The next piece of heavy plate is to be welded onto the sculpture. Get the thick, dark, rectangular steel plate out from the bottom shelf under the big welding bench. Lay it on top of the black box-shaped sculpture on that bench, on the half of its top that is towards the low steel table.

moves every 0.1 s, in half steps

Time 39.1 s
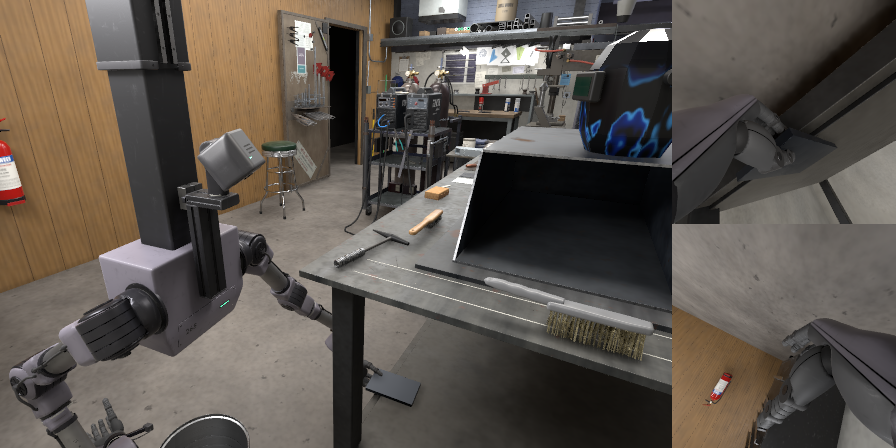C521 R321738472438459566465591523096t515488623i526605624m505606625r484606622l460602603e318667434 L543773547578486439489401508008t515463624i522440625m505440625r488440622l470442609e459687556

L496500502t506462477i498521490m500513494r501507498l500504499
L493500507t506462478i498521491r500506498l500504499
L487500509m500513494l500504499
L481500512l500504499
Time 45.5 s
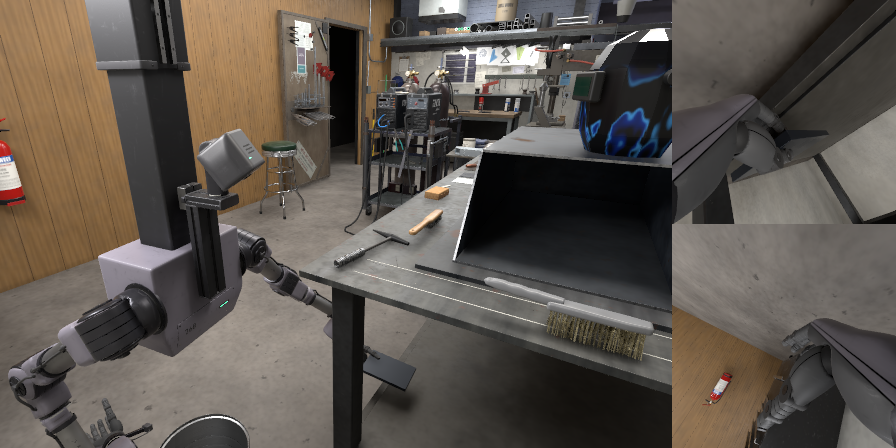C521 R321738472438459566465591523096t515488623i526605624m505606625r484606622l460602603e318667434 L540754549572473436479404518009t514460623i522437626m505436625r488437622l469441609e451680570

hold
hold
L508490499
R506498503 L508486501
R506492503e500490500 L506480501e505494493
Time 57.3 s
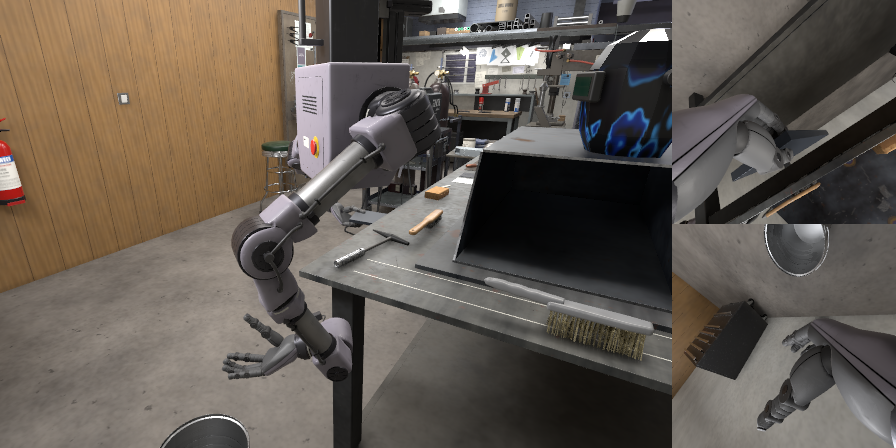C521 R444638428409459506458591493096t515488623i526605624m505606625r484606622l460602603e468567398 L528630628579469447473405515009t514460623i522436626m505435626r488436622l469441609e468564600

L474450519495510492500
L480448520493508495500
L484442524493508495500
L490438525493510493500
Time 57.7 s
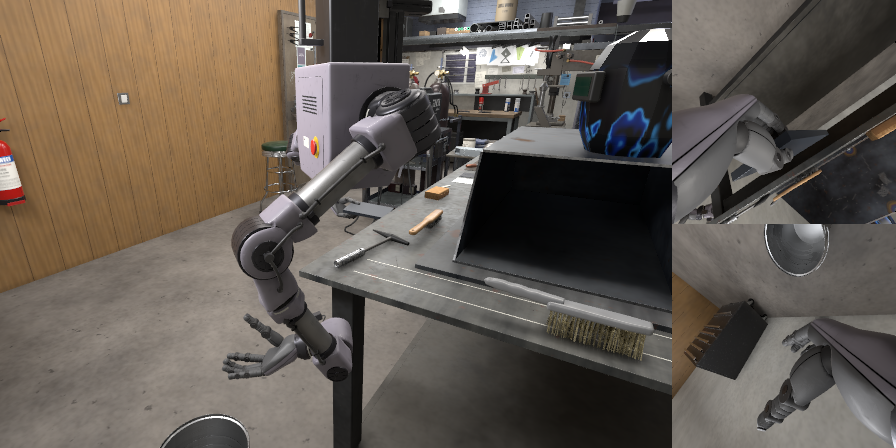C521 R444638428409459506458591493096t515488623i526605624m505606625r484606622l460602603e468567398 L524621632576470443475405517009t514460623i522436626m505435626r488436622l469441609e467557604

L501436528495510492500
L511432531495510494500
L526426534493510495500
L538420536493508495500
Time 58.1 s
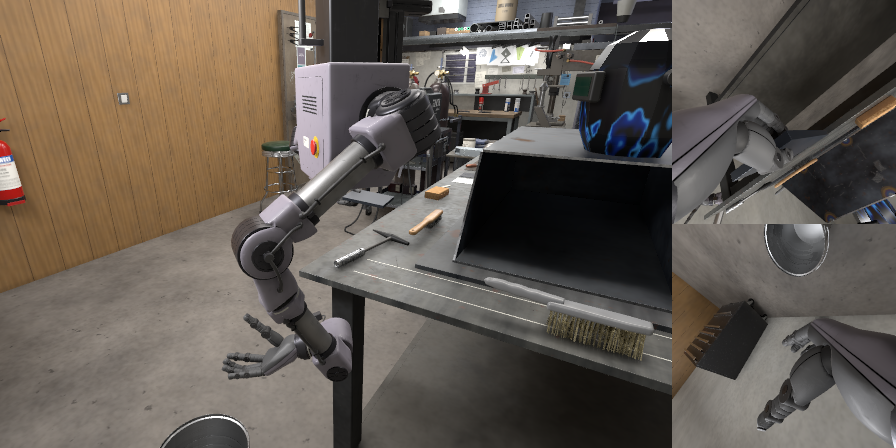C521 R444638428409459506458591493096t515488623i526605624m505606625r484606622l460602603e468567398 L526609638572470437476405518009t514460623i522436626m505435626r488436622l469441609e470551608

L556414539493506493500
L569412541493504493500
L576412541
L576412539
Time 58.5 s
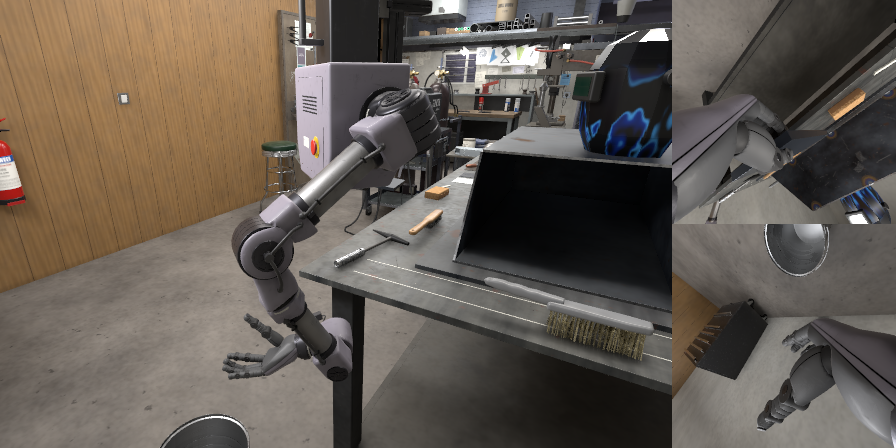C521 R444638428409459506458591493096t515488623i526605624m505606625r484606622l460602603e468567398 L539594646570470435476405519009t514460623i522436626m505435626r488436622l469441609e476547612

L584414536491498495500
L589422529491496495500
L599428522493494495500r500506498
L603428520493494495500
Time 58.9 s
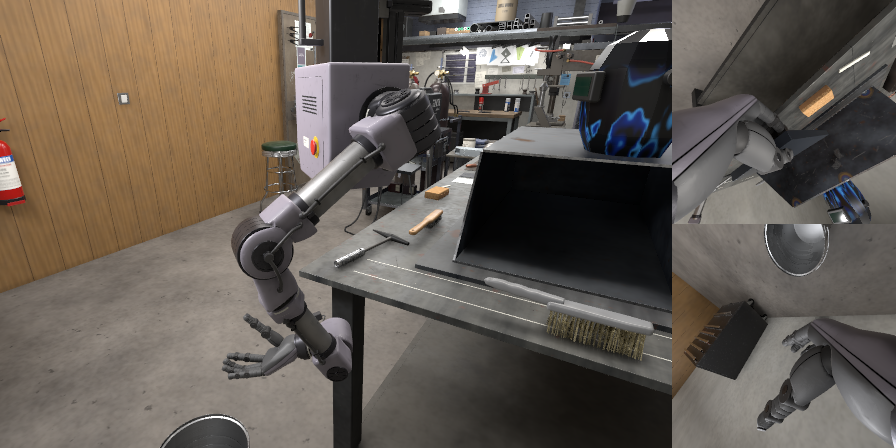C521 R444638428409459506458591493096t515488623i526605624m505606625r484606622l460602603e468567398 L554582651571470436476405519009t514460623i522436626m505435626r488436622l469441609e483545614

L604428516493494493500
L604426512493494493500
L603424506493494493500
L603422502493494495500
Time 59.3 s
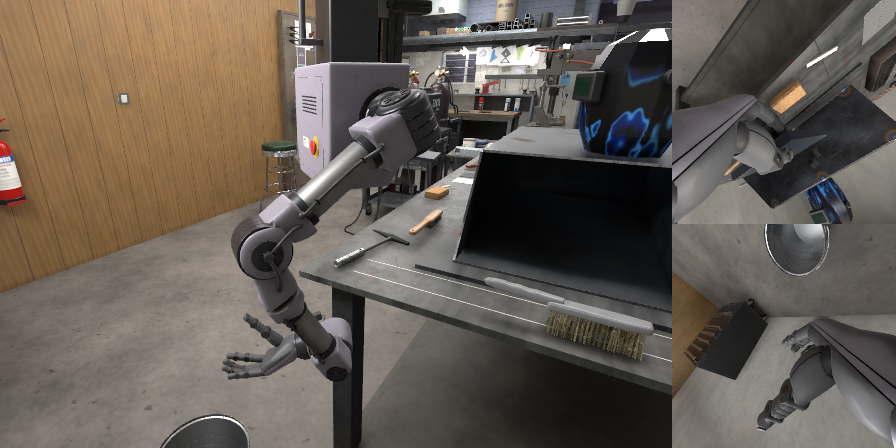C521 R444638428409459506458591493096t515488623i526605624m505606625r484606622l460602603e468567398 L576568653573470439475405518009t514460623i522436626m505435626r488436622l469441609e493547614

L602420496
L600420492493496493500
L597418486
L597418482
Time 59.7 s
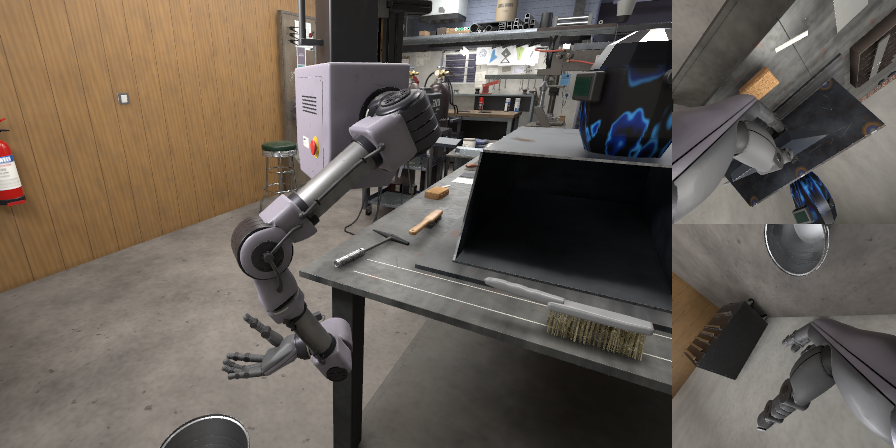C521 R444638428409459506458591493096t515488623i526605624m505606625r484606622l460602603e468567398 L595554651575470441475405517009t514460623i522436627m505435626r488436622l469441609e505547614

L596418476
L596418472
L593420466
L593420462
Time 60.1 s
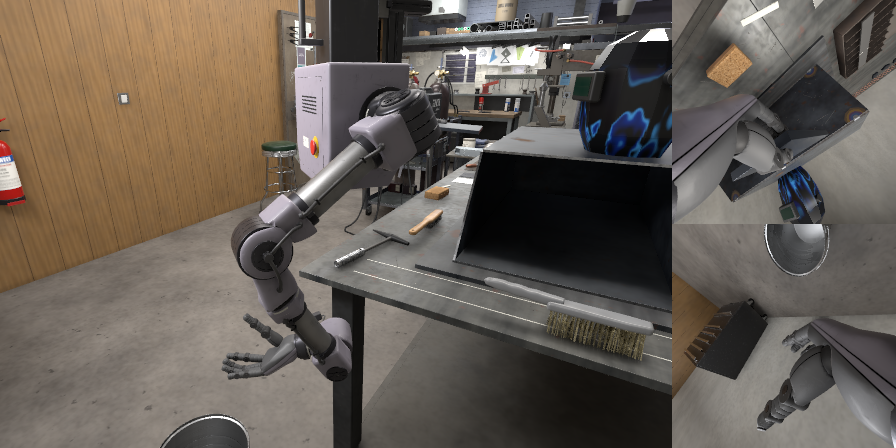C521 R444638428409459506458591493096t515488623i526605624m505606625r484606622l460602603e468567398 L614540644575470441475405517009t514460623i522436626m505435626r488436622l469441609e520546612

L592424457
L592428453493502493500
L593436446
L594444440493504495500
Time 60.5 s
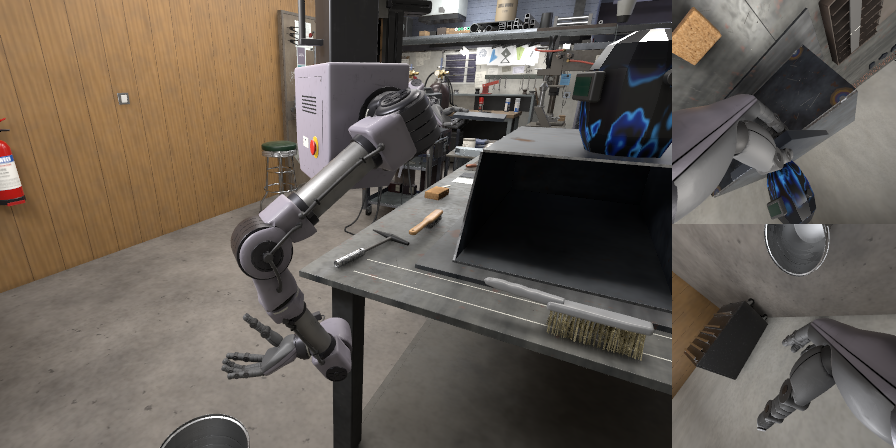C521 R444638428409458506458591493096t515488623i526605624m505606625r484606622l460602603e468567398 L629530635574469440475405518009t514460623i522436626m505435626r488436622l469441609e535543607

L594458434
L593468430495504492500
L587484431495504492500
L580496436493504495500
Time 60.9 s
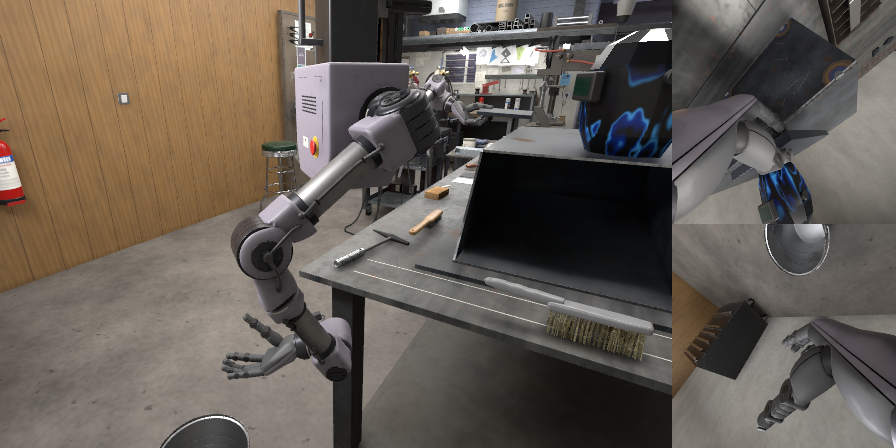C521 R444638428409458506458591493096t515488623i526605624m505606625r484606622l460602603e468567398 L647526621572470438475405518009t514460623i522436626m505435626r488436622l469441609e550540598

L563514449
L547528465496500496500
L526538483500500500500
L515540492503500506500
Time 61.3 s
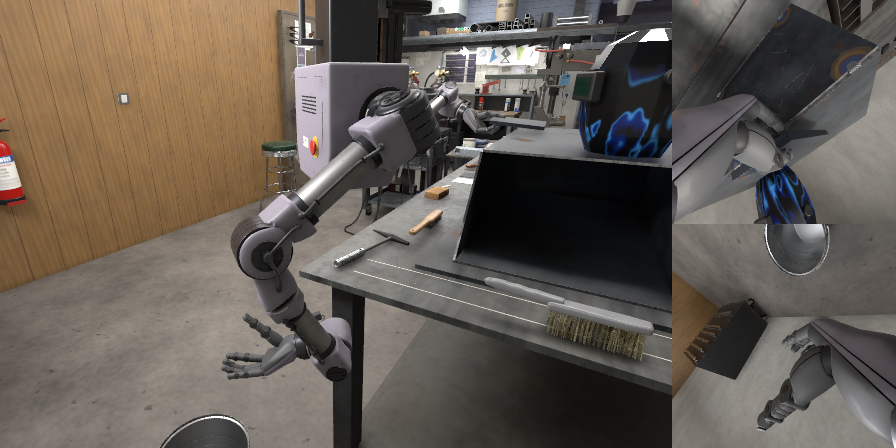C521 R444638428409459506458591493096t515488623i526605624m505606625r484606622l460602603e468567398 L656535613573473437478404516009t514460623i522436627m505435626r488436622l469441609e556542592

L508532499505500508500
L506524501507500507500
L504518502505500508500
L502518500506500516500t504473486i498522492m500511496r500504499
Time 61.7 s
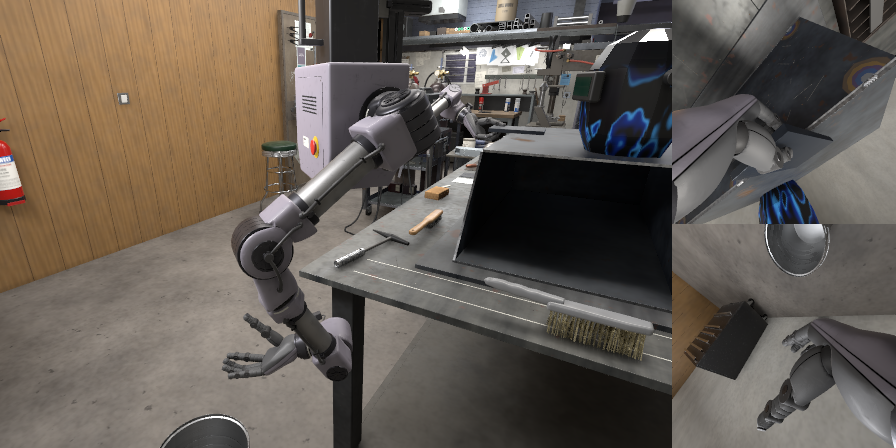C521 R444638428409459506458591493096t515488623i526605624m505606625r484606622l460602603e468567398 L657541613574482435485402510007t514458622i522436627m505436626r488437622l469440610e557543591

Lt501491497i499508498m500504499r500501500l500501500
L502506502t500501500i500499500m500499500r500499500l500501500
Lt500501500l500501500
Lt500501500i500499500m500499500l500500499
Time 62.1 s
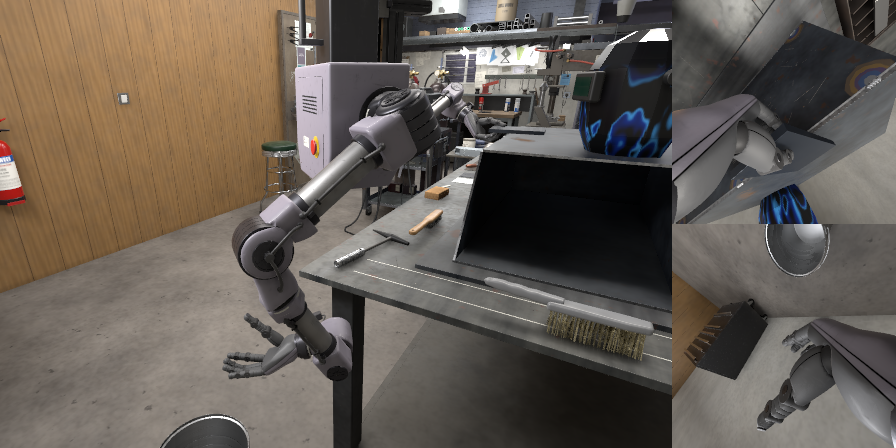C521 R444639428409459506458591493096t515488623i526605624m505606625r484606622l460602603e468567398 L657541613575486435489401509012t514461623i522435627m505435626r488436622l469439610e558541590

Li500499500m500499500r500499500
L498504500t500502500i500497500m500497500r500497500l499497500
Lt501509500i501495499m500494499r499493500l499495500
Lt501514500m500494499r499493500l498492500
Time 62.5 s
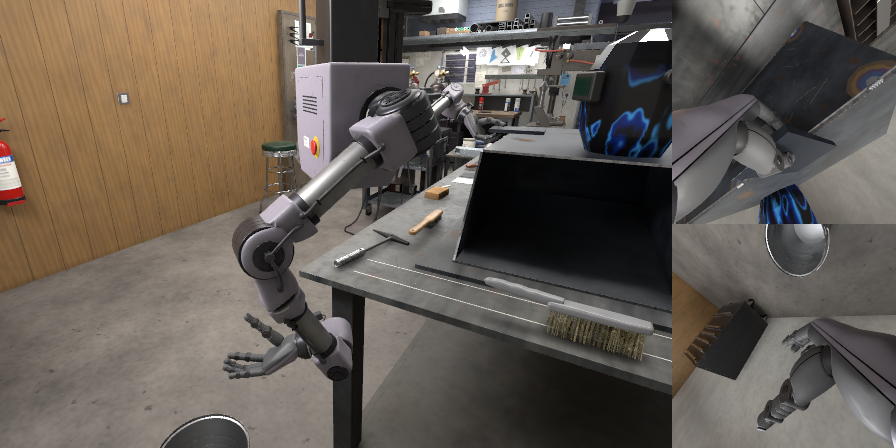C521 R444639428409459506458591493096t515488623i526605624m505606625r484606622l460602603e468568398 L657542613575486435489401509021t514467623i522431626m505431625r487431622l468435609e558541590

Lt501512501i500498499m500496500r500496500
Lt500506501m500499500r500500499
Lt500501501i500501500m500502500r500502500
Lm500503500r500502500
Lm500503500r500502500
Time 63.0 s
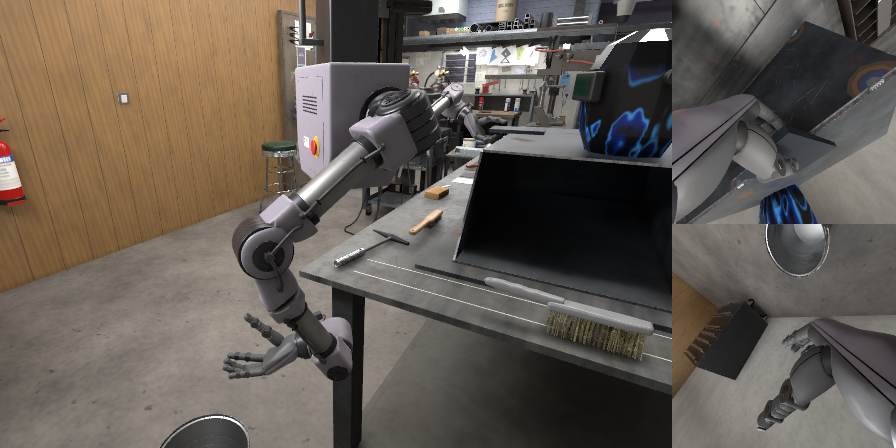C521 R444639428409459506458591493096t515488623i526605624m505606625r484606622l460602603e468567398 L657542613575486435489401509030t515475624i522431626m505430625r487430622l467430609e558541590

Lr500501500
hold
hold
L487498511
L472498525502500502500
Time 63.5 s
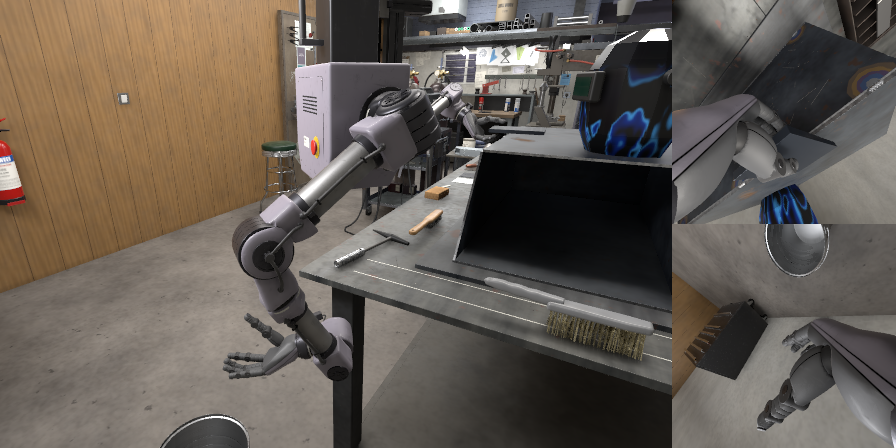C521 R444639428409459506458591493096t515488623i526605624m505606625r484606622l460602603e468567398 L656542614575486435489401509029t515475625i522431626m505431625r487431622l467430609e558541591

L456498543507498505500
L449496551513496509500
L453490551521492512500
L470482541527490513500
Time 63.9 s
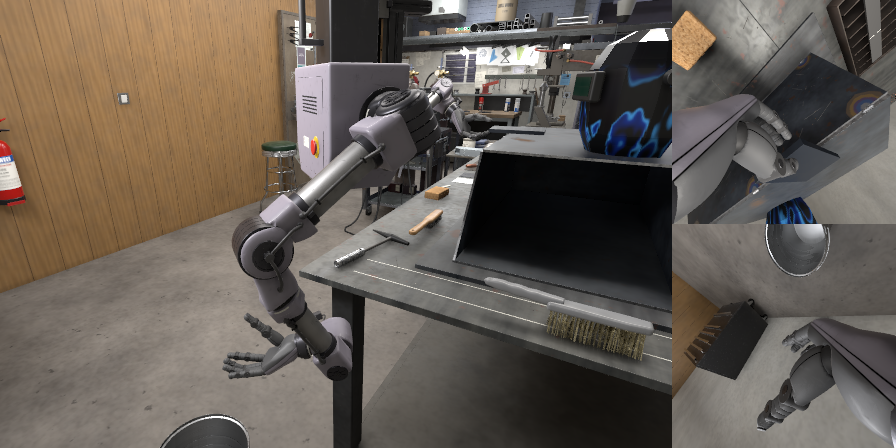C521 R444638428409459506458591493096t515488623i526605624m505606625r484606622l460602603e468567398 L646541624578498438496400498029t515475625i522431626m505432625r487431622l467430609e553542595

L489476527531488513500
L502474516535488512500
L509480505536488514500
L512482499534486515500
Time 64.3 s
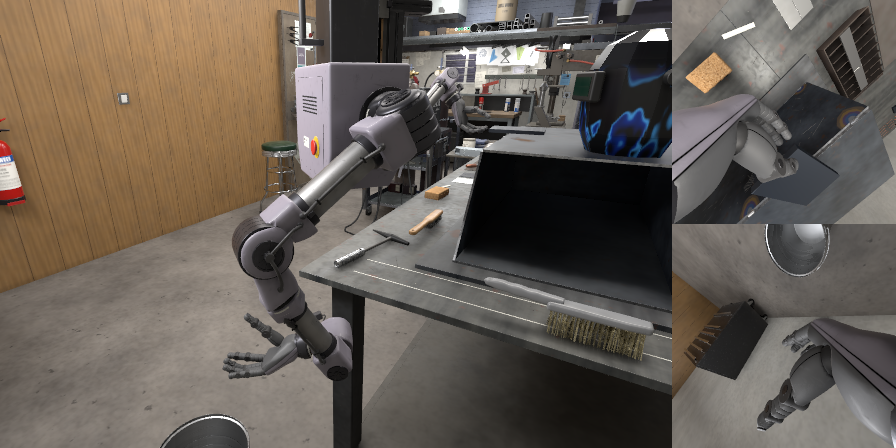C521 R444638428409459506458591493096t515488623i526605624m505606625r484606622l460602603e468567398 L646537628582520447507404474029t515475625i522431626m505432625r487431622l467430609e556540593

L512486495532486517500
L511488491534486517500
L509490487532486519500
L506494481530486521500
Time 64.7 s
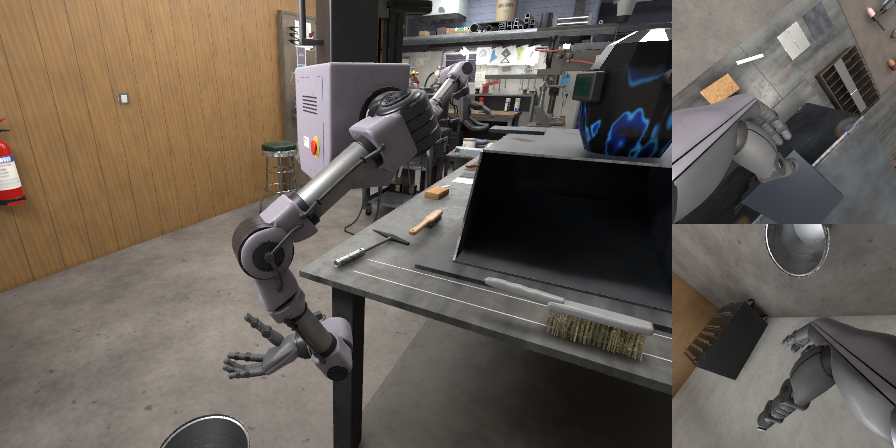C521 R444638428409459506458591493096t515488623i526605624m505606625r484606622l460602603e468567398 L648536627583541462522414454029t515475625i522431626m505432625r487431622l467430609e563539585

L505494471528484523500
L504494461525484526500
L499492448519484530500
L496490440513486531500
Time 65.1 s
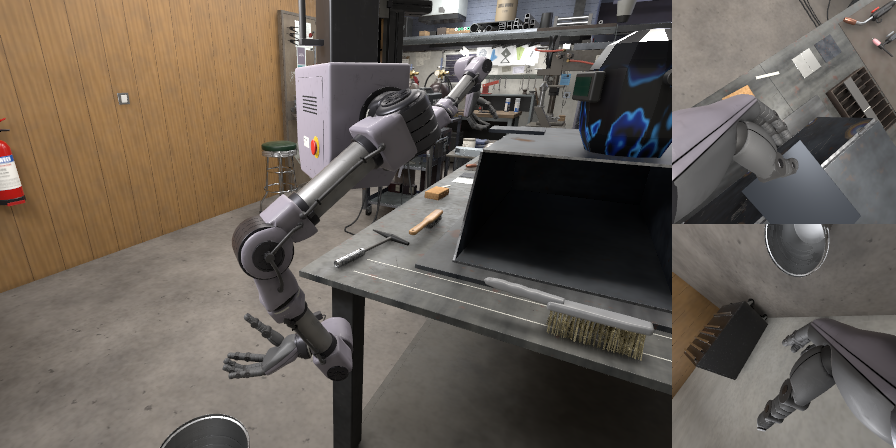C521 R444638428409459506458591493096t515488623i526605624m505606625r484606622l460602603e468567398 L648536621578559477540426445029t515475625i522431626m505432625r487431622l467430609e571538574

L511492447508488523500
L532498463503490514500
L545500471499492506500
L555498468496496500500
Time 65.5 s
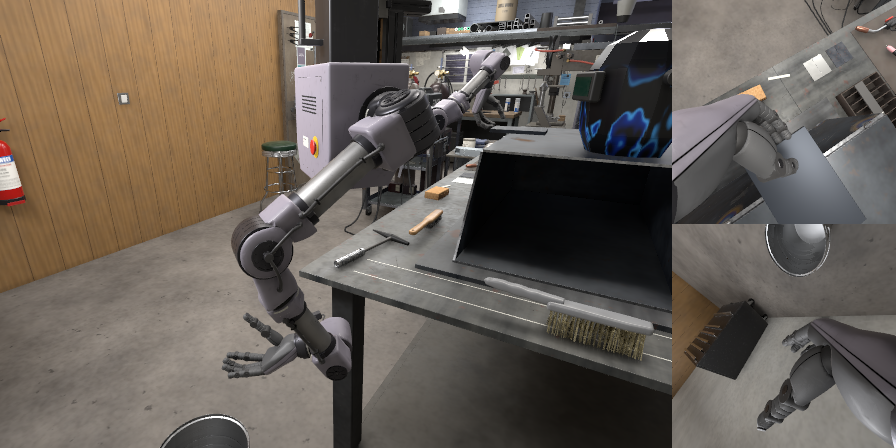C521 R444638429409458506458591493096t515488623i526605624m505606625r484606622l460602603e468567398 L652534613571569486553434447031t515475625i522431626m505427626r487429622l467430609e577531566

L562500462496500496500m500505500
L566498455495500492500m500507499r500503500
L562500458497500490500m500509499
L558500462497502490500m500510498r500505499
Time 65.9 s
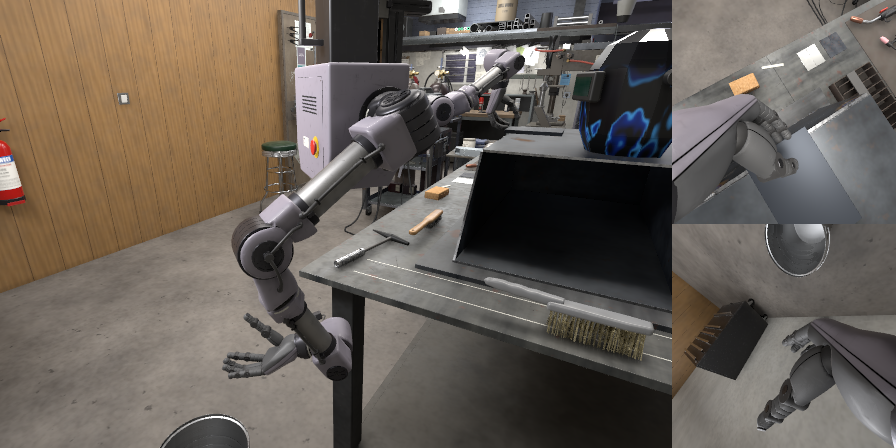C521 R444638428409459506458591493096t515488623i526605624m505606625r484606622l460602603e468567398 L662534607573567485552432448032t515475625i522431626m505425626r487428622l467430609e579522561

L558500462499502488500m500511498
L558500462499502486500m500512497r500505499
L553500465497502486500m500513497
L539500472497500486500i500501500m500513497r500504499
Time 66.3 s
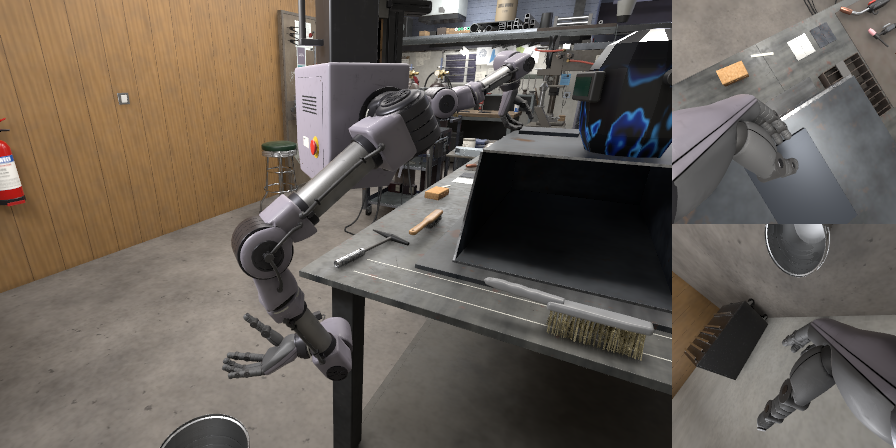C521 R444638428409459506458591493096t515488623i526605624m505606625r484606622l460602603e468567398 L671534601576563484547429447030t515475625i522431626m505429626r487432622l467430609e581516557

L524498481496500484500m500512497
L507496493494498484500
L489482509495498488500
L469470529495498494500m500496501
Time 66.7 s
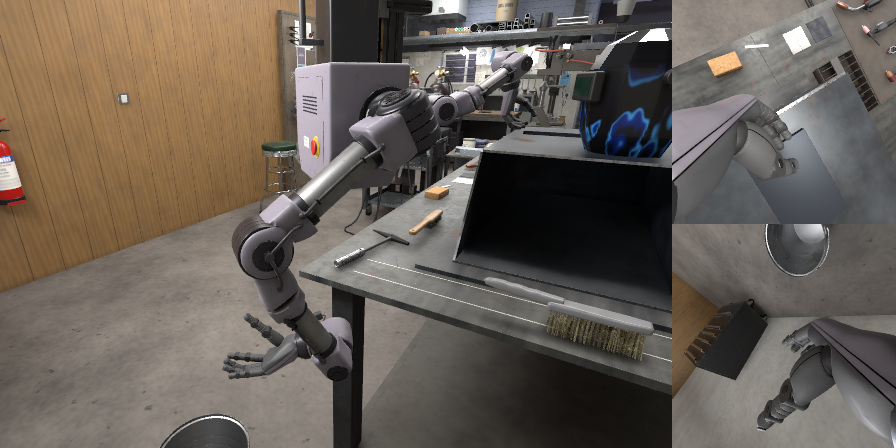C521 R444638428409459506458591493096t515488623i526605624m505606625r484606622l460602603e468567398 L672531601582555484541424449024t515475625i522432626m505440623r487434621l467430609e581522557

L451456549498498500500m500492502r500499500
L440450558500498504500r500498501
L436452563503498508500r500498501
L440460562505498508500
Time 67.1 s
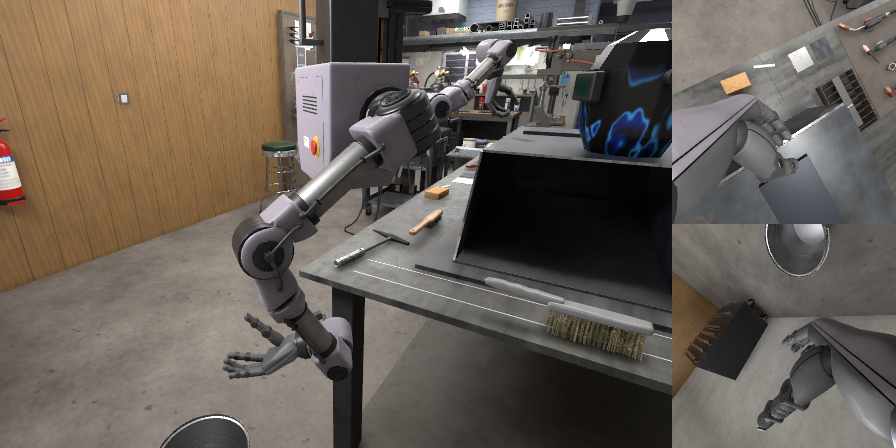C521 R444638428409459506458591493096t515488623i526605624m505606625r484606622l460602603e468567398 L660522613580558486544426449028t515475625i522432626m505432625r487432622l467430609e578521564

L449468555505498508500m500499500
L462478542
L478490524502500504500
hold
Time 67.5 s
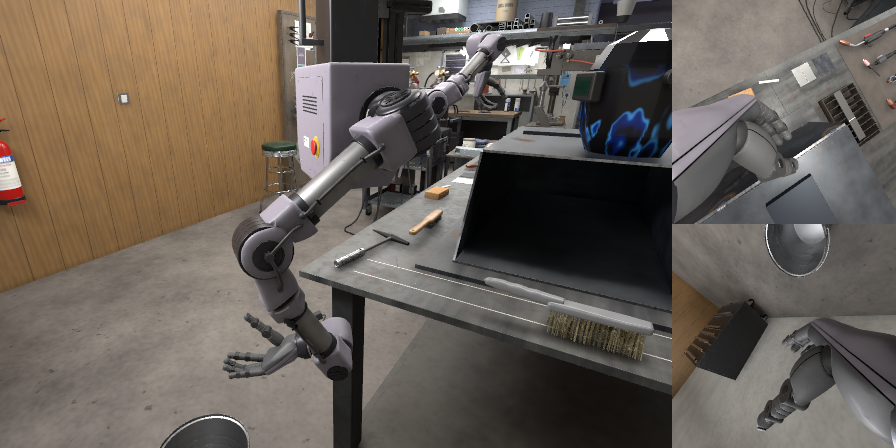C521 R444638428409459506458591493096t515488623i526605624m505606625r484606622l460602603e468567398 L653518620579561488547429448028t515475625i522432626m505432625r487432622l467430609e576518569

hold
hold
hold
hold
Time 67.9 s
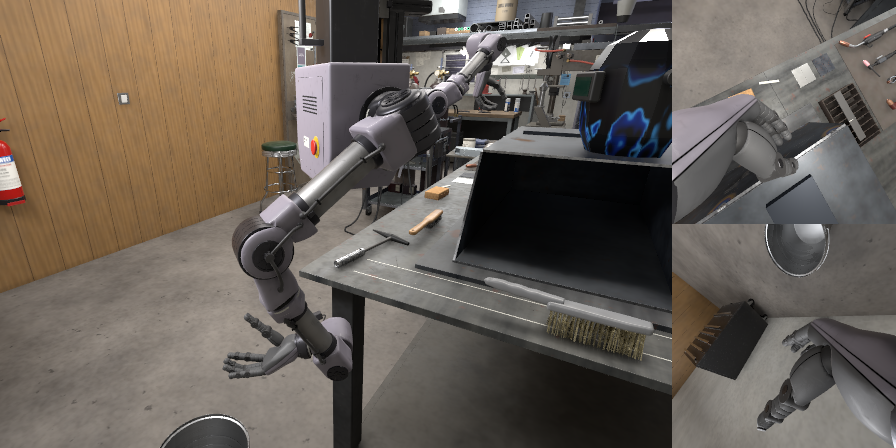C521 R444638428409459506458591493096t515488623i526605624m505606625r484606622l460602603e468567398 L653518620578561488547429448028t515475625i522432626m505432625r487432622l467430609e576518569

hold
hold
hold
hold
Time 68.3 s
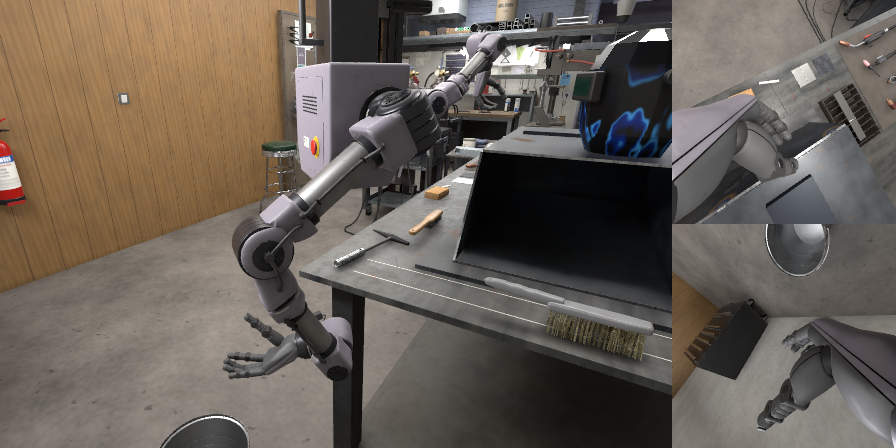C521 R444638428409459506458591493096t515488623i526605624m505606625r484606622l460602603e468567398 L653518620578561488547429448028t515475625i522432626m505432625r487432622l467430609e576518569

done
